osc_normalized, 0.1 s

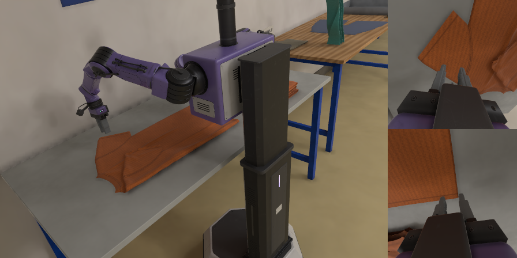R 520 -160 858, 0 0 -100, 100 0 0, 32. L 576 338 880, -16 0 -99, -99 0 16, 32. Base. Camera -687 837 1557, 67 -55 -50, -69 -71 -13

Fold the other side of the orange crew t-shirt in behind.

[0.000, 0.000, 0.000, 0.000, 0.000, 0.000, 0.31, 0.068, 0.004, -0.026, -0.007, -0.039, -0.001, 0.33, 0.000, 0.000, 0.000]
